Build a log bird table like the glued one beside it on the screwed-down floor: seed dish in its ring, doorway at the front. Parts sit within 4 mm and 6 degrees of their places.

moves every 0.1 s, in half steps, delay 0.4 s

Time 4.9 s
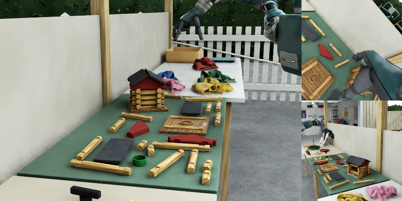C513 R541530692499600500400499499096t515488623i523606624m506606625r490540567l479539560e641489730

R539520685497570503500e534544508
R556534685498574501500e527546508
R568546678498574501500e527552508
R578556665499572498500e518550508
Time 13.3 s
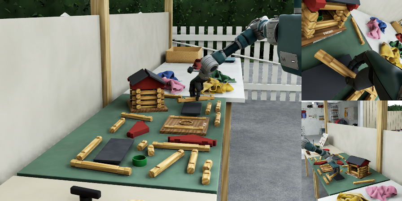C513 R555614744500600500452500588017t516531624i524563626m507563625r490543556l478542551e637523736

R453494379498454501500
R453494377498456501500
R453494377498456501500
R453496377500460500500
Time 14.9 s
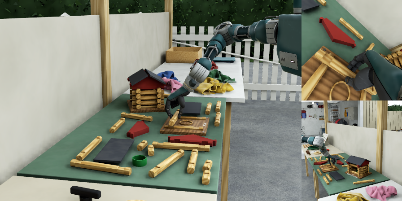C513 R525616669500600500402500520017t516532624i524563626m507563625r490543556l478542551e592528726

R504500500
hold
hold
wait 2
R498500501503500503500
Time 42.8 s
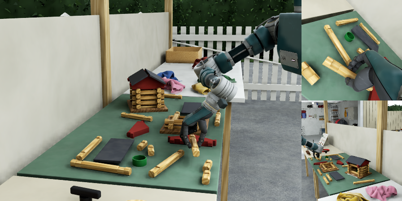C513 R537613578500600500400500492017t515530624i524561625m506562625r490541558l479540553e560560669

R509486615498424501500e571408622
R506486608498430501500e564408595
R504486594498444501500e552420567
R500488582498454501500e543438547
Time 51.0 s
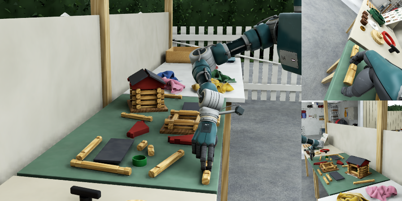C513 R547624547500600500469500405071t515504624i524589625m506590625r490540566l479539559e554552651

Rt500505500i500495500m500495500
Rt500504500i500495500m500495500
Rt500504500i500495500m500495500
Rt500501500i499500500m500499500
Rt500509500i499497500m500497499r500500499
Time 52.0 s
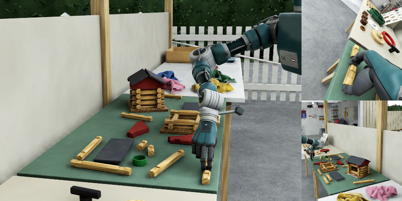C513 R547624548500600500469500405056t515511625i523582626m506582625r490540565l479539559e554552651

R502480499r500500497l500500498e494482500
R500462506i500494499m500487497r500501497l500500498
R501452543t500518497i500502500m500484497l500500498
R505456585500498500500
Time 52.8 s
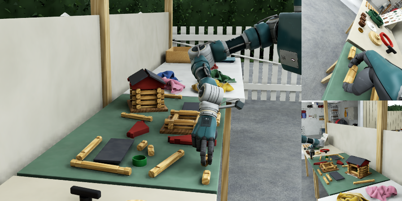C513 R547617553500600500469500405048t516515624i523573625m506584626r490541558l479540553e552546660

R504482635502494499500e547450621
R505482637502494499500e558448617
R505482637500494500500e568446610
R504484635500494500500
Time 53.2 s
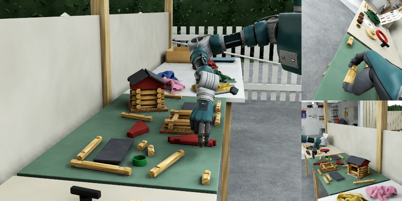C513 R548611580499600499472499404049t516515624i523574625m506584626r490541557l478541551e557538686

R503484636
R503486636502496499500t498517497r500501500
R504490633502496499500
R505498621502496499500
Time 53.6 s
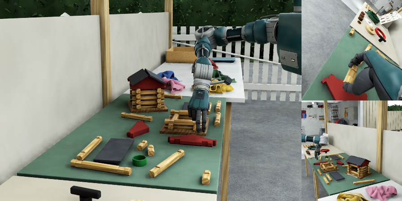C513 R548608608499600499476499403048t516515624i523573625m506584626r490542556l478542551e571528709

R504510587
R503520553
R500518522
hold
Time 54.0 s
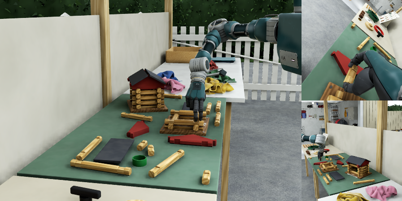C513 R549605635500600499479499402048t515515624i523573625m506584626r490543556l478542550e592524726

hold
hold
R504500498501498502500
R505502502503496501500
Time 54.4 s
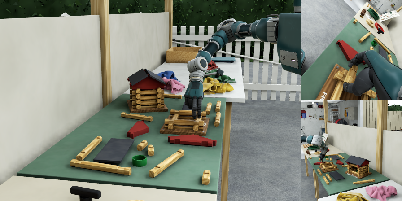C513 R549608645501600499480499402048t515515624i523573625m506584626r490543556l478542550e596525728

R506502504504492500500
R506504504504490498500
R507506501502490499500
R507510501502492499500
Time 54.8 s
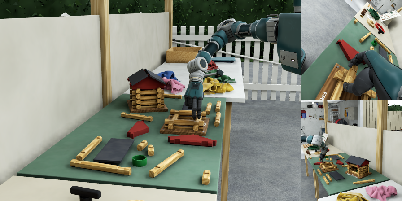C513 R549609645500600500481500402048t515515624i523573625m506584626r490543556l478542550e596525728

R504510500503496501500
R502510499
R504510498
R504510498
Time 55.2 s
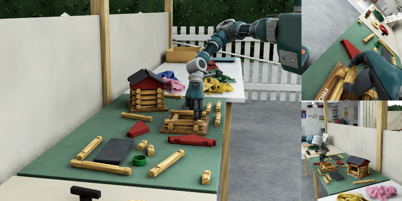C513 R550610647501600502488502401048t515515624i523573625m506584626r490543556l478542550e595525728

R503510497
R501510497t498517497i500501500
R502510499e494500496
R502506499e495494498
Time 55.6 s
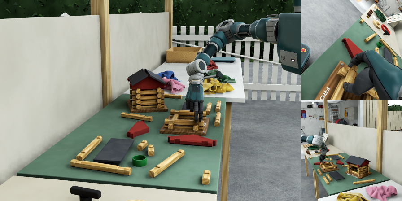C513 R550612647500600503488503401048t515515624i523573625m506584626r490543556l478542550e595526727

Re497496499
hold
hold
R504502498t499514498m500488498
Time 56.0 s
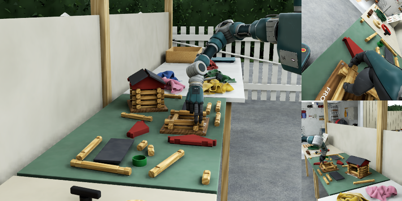C513 R550614647500600502488502401049t514515624i524574625m506584625r490543556l478542550e593526727

R504500498t500505500m500496500
Rt500499500m500501500
R502498499t500499500i500502500
Rt500498500i500503500m500501500
Rt500498500i500503500m500502500
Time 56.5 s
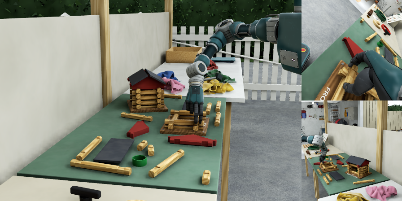C513 R550614646500600502488502401049t514515624i524574625m506584625r490543556l478542550e593525727

Rt500494500i500507500m500505500r500499501l500499501
R504496498t500495500i500509501r500497503l501497503
R503482497t501497500m500501500r500498506l500499504
R499466492m500498500l500499503
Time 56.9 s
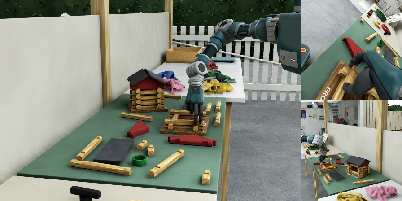C513 R550614647500600503488503401054t514512624i524576625m506586625r490543556l478542550e593525727

R482452466500502500500m500496500r500500503l501500505
R460448436r500500502
R439462406498504501500r500500502l501500504
R429480393498508501500r500500502l500500502e401492429
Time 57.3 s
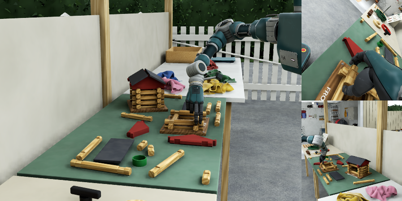C513 R550612647500600503488503401065t515508624i524585626m506590625r490540561l478540554e594525727

R427496388498510501500r500500502
R427502388498510501500r500500502
R427508387498510501500
R426508386498512501500
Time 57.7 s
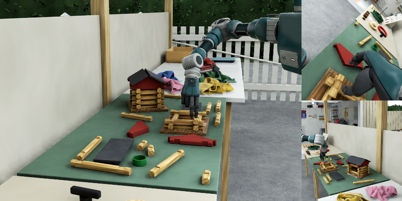C513 R541603633500600502486502401063t515507624i524585626m506587625r490540564l479539559e580523718

R424510386499512503500e434514393
R425510388499512503500e443516389
R426512390499512503500e453520387
R426512390499512503500e461528382
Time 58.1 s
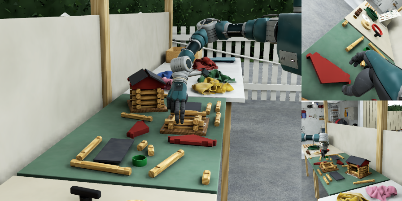C513 R525604610501600502479502402063t515507624i524585626m506586625r490540566l479539559e562524698

R423512389499510503500e472534375
R424514391499510503500e482542369
R426518396499510503500e492550362
R435524406499508503500e507554361
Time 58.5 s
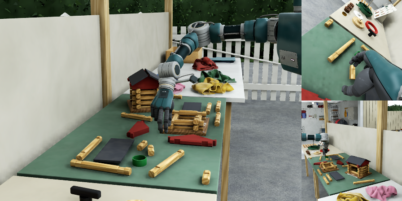C513 R510606587501600501470501404063t515507624i524585626m506586625r490540566l479539559e551528674

R454528432
R476530463
R489522489
R497510499
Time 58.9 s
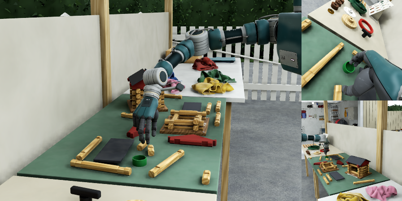C513 R495609565501600500464500407063t515507624i524585626m506586625r490540566l479539559e549537647

hold
hold
hold
hold
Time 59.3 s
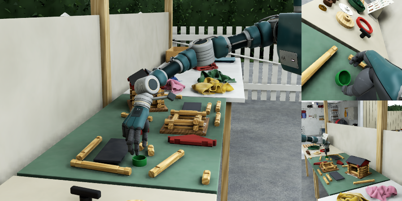C513 R489614557500600500463500407063t515507624i524585626m506586625r490540566l479539559e552542637

hold
R506500500
hold
R504498500
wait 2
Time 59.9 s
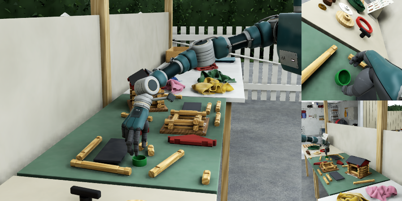C513 R489614558500600499463499407063t515507624i524585626m506586625r490540566l479539559e552542637

R508516503
R512534504
R510544504
R507538501
R506524500
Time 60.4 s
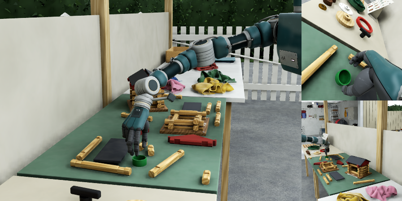C513 R490615558500600499463499407063t515507624i524585626m506586625r490540566l479539559e552542638

R504508500
hold
hold
hold
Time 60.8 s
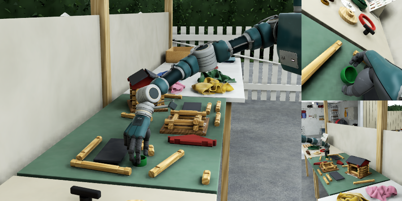C513 R491623558500600499463499407063t515507624i524585626m506586625r490540566l479539559e554548636

Rt500503500i500498500m500497500
Rt500505500i500496500m500495500
Rt500505500m500495500
Rt500505500i500496500m501495500
Rt500504500i500496500m501495500
Rt500504500i500495500m500495500
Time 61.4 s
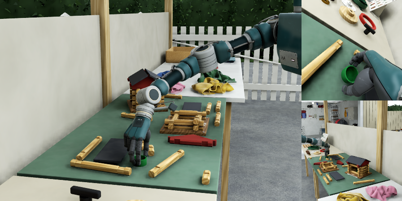C513 R491623559500600499463499407059t515510624i524583626m506584625r490540566l479539559e554548636

Rt500504500i500495500m500495500
Rt500504500i500494500m500495500
Rt500499500i500494500m500500499
Rt499500500i500499500m500499500
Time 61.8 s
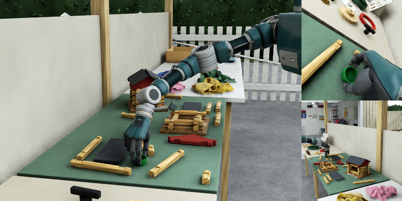C513 R491623559500600499463499407048t515515624i524578626m507578625r490540566l479539559e554548636

Rt500509499i500497499m500496499r500500499l500500499
Rt501518497i499494498m500492498r500500497l500500497
Rt502522496i499490498m499490497l501500497
Rm499489497r500500497
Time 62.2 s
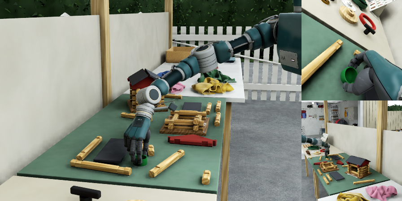C513 R491623559500600499463499407046t515514624i524573626m506576625r490540566l479539559e554548636

R504496498t502521496i499489498m500488497r500500497l501501498
R504480500i499490498l501501498
R507460506m500489497r500500497l500500498
R517452536l500500498e480454571
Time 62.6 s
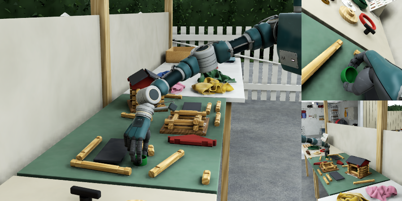C513 R491623559500600499463499407042t515517624i524573625m506575625r490540563l479539557e554548636

R534454570r500501497l500500498
R550462603500502500500
R560470618499502498500r500501498l500501498
R563476623499502498500e517452638
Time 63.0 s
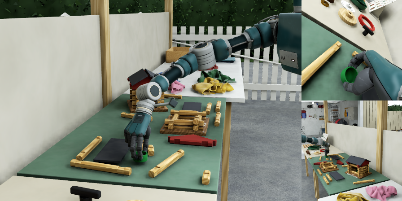C513 R492617561500600500463499407042t515517624i524572625m506575625r490540560l479540554e551542643

R563480623499502498500e528456629
R560480622r500501499l500501499e538464621
R561484624501502497500
R561484624501504497500
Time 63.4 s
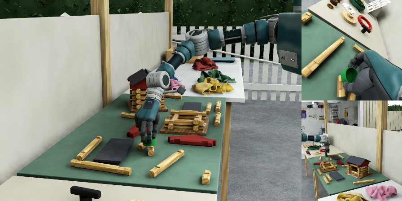C513 R502611584499600500462499408041t516517624i524571625m506575625r490541557l478541552e551531672

R561484624t501521496r499501499
R561484624502502499500e582486609
R559482625502502499500
R559482625500504500500
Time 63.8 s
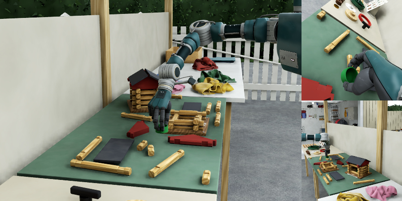C513 R513607609500600499460499408041t516517624i524571625m506575625r490542556l478542551e561524696

R559486625
R559494625502502499500
R558504623502502499500
R553530610502502499500
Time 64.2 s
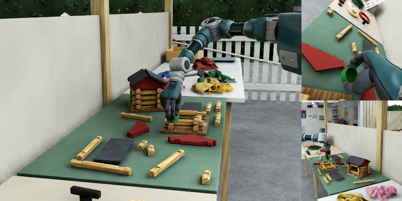C513 R525604635500600499458499409041t516517624i524571625m506575625r490543556l478542551e579522718

R545554592502502499500
R528562557
R513554527
R504532505
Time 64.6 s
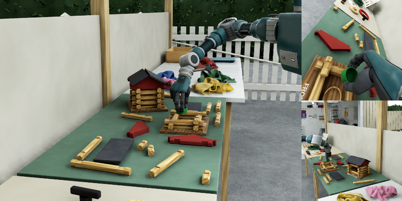C513 R536605660499600499457499410041t516517624i524571625m506575625r490543556l478542551e602524731

R504512498
hold
hold
hold
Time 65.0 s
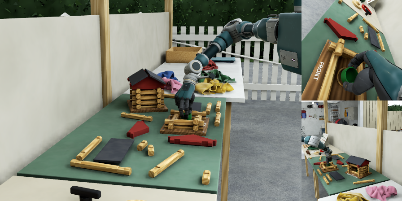C513 R539616668500600499456499410041t516517624i524571625m506575625r490543556l478542551e605525732

hold
R498498496e496496500
Re493494499
R500498496
hold
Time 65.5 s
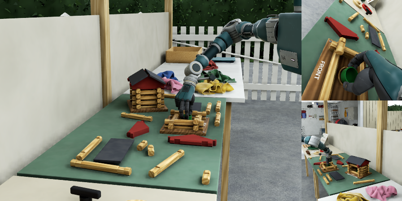C513 R540616668500600499456499410041t516517624i524571625m506575625r490543556l478542551e605525732

hold
hold
R503500497503500501500
R504502494503500503500t500521496m501489497
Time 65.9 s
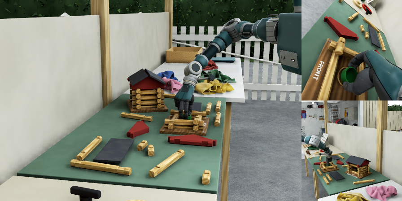C513 R539616667500600499456499410041t516517624i524571625m506575625r490543556l478542551e604525731

R504506494504500505500
R504508494
R505508496503498503500
R505508496
R504510498
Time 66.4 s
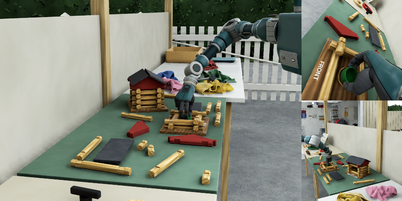C513 R539617667498600501456500410041t515517624i524571625m507575625r490543556l478542551e604525731

R504510498
R502508499
R503502497
hold
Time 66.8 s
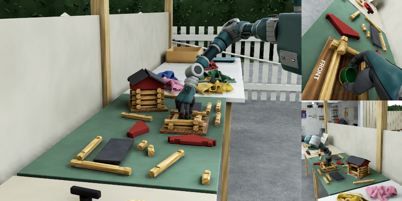C513 R539619667497600502457501410041t515517624i524571625m507575625r490543556l478542551e603525731

hold
Rt501517497i498494499m500491498
R501498497t500507499i499498499m500496499
Rt500499500i500501500m500501500
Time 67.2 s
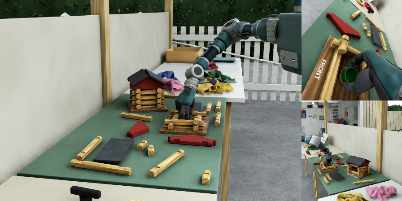C513 R539620667497600502457501410041t515517624i524571625m507575625r490543556l478542551e602525731

R502496499t500499500m500501500
R504498498t500499500i500502500m500502500
Rt500498500i500502500m500502500
R503498497t500496500i500506500m500505500r500500501l500500501
R503494497t500491500i500512500m500510500r500500503l500498504
R503482497t500490500i500514500m500511500r501497505l501497504
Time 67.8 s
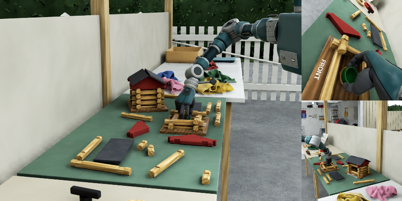C513 R539620667497600502457501410045t515515624i524573625m507577625r490543556l478542551e602525731

R503464492i499510500r500498506l501499503
R504440474r500499503
R504422448499498498500m499501500r500500502l500500502
R504430412497496499500r500500502
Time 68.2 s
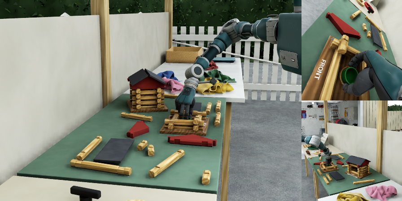C513 R540619667497600502457501410060t515508624i524582625m507585625r490542558l478540553e603525731

R503452382497496499500l500500502
R504476364499494498500t500501500r500500502e410488462
R505490361499494498500r500500502l501500502
R507500361499494498500r500500502
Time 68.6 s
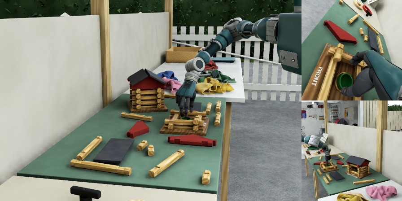C513 R540607661498600502458501409071t515503624i524589625m506590625r490540562l478540556e603523731

R507508362497494499500
R506508363497492499500l500500501
R506508365497492499500e411520407
R506508363500492500500e416520398
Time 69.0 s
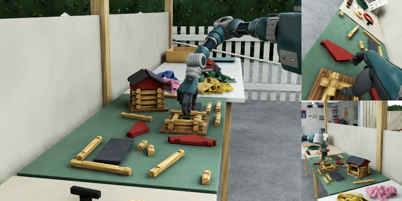C513 R540603634498600502461501408071t515504624i523589625m506590625r490540565l479540558e583522721

R506510363500492500500e426526390
R504510364500492500500e437526390
R505508366497494499500e447526383
R505508366498494501500e456524380
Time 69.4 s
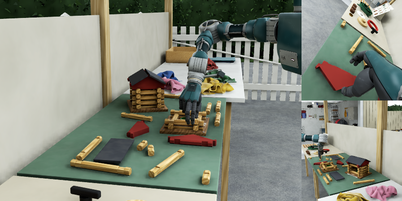C513 R541604607499600501466501406071t515504624i523589625m506590625r490540566l479539559e564526701

R505508366498494501500e466522378
R505508366498492501500e476522376
R505510366498494501500e486522374
R502510365498494501500e495518370
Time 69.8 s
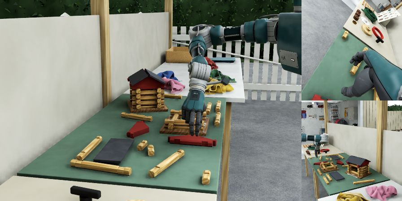C513 R542606579500600501471501404071t515504624i524589625m506590625r490540566l479539559e553532677

R503512367498494501500
R501516374
R502520386498496501500e529550393
R502528421e532562426
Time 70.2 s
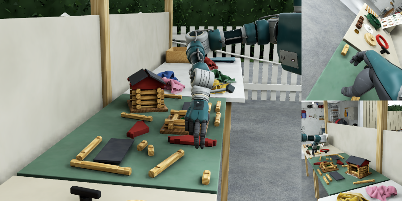C513 R542608552500600501475500403071t515504624i523589625m506590625r490540566l479539559e549535651

R502530458e527558461
R499520487e515536485
R501508497
hold
